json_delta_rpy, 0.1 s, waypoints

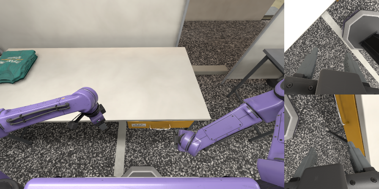R 321 -198 829, 35 0 -94, 93 -15 35, 70. L 369 208 945, 0 0 -100, -78 -63 0, 60. Base. Head 0 54. Camera 123 0 1528, 58 0 -81, 0 -100 0

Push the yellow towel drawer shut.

{"right": {"position": {"x": -10.7, "y": -31.8, "z": 21.4}, "rotation": {"roll": 0.9, "pitch": 5.5, "yaw": -2.0}}, "left": {"position": {"x": -0.4, "y": 0.0, "z": -0.5}, "rotation": {"roll": 0.0, "pitch": 0.1, "yaw": 0.5}}, "base": {"forward": -0.2, "left": 0.0, "turn_left": 0.0}, "head": {"pan": -1.0, "tilt": -0.3}}
